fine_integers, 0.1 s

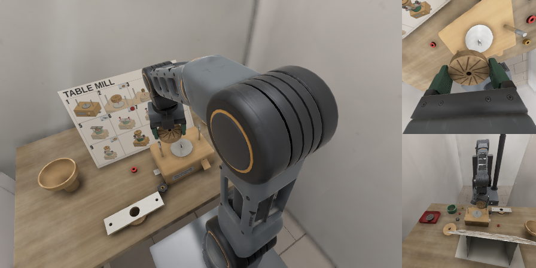R 408 6 200, 0 1 -100, -32 -95 -1, 74. Base. Camera 7 127 662, 56 -33 -76, -51 -86 0
40768,644,20022,-30926,5020,-53,7393,0,0,0

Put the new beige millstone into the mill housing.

41047,-1822,18517,-31439,258,-110,6427,-1,1,1
